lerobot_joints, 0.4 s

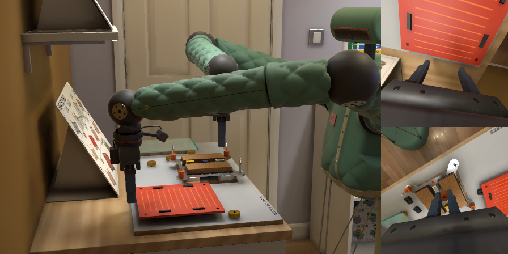R joints 110 8 -94 101 -71 86 -75, 613 217 120, 0 -1 -100, 23 97 -1, 16. L joints -58 133 52 82 113 -79 27, 885 439 66, 0 0 -100, -2 100 0, 70. Torso joints 486. Base. Camera 899 1603 501, -14 -96 -23, -99 14 -1
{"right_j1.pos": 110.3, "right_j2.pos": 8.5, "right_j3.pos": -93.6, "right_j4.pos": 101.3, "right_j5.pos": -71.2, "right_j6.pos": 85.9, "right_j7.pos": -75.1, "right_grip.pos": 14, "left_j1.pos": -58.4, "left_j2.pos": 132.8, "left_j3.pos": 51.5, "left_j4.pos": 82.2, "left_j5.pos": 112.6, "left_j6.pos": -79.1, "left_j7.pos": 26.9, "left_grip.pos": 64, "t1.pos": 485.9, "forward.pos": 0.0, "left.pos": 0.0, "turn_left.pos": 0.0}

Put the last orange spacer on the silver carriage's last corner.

{"right_j1.pos": 109.2, "right_j2.pos": 3.4, "right_j3.pos": -92.2, "right_j4.pos": 101.3, "right_j5.pos": -71.9, "right_j6.pos": 85.4, "right_j7.pos": -84.2, "right_grip.pos": 0, "left_j1.pos": -58.4, "left_j2.pos": 132.9, "left_j3.pos": 51.5, "left_j4.pos": 82.2, "left_j5.pos": 112.6, "left_j6.pos": -79.1, "left_j7.pos": 27.0, "left_grip.pos": 64, "t1.pos": 485.6, "forward.pos": 0.0, "left.pos": 0.0, "turn_left.pos": 0.0}
